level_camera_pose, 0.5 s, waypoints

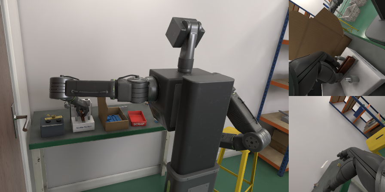R 333 564 1223, -64 -5 76, 77 -4 64, 81, tips 13 -10 103, 18 89 104, 3 90 105, -11 90 102, -24 88 86. L -331 571 1162, -12 95 28, -92 0 -39, 8, tips 13 -29 104, 20 -49 106, 5 -50 105, -8 -34 53, -17 -33 48. Base. Camera 653, 3 34 94, 100 -8 0
R583641556436495576577496564081t500500500i500500500m500500500r500500500l500500500 L417643541488595528408500461008t500500500i500500500m500500500r500500500l500500500 B500500500

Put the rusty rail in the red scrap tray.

R583641556436494576577496564081 L422632532488595528408500460000t501489496i499507498m500506498r500500497l500500497
